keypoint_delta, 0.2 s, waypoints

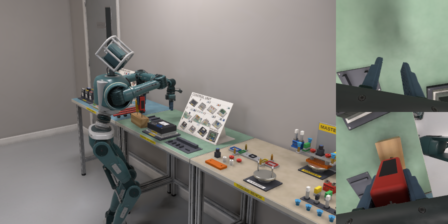R -204 695 2620, 1 100 0, -88 1 -48, 42. L 24 776 2750, 1 100 -1, 22 -1 -98, 35. Base. Camera 880, 0 28 96, 100 0 0

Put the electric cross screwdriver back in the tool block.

R500510500516500509485501491 L500500500
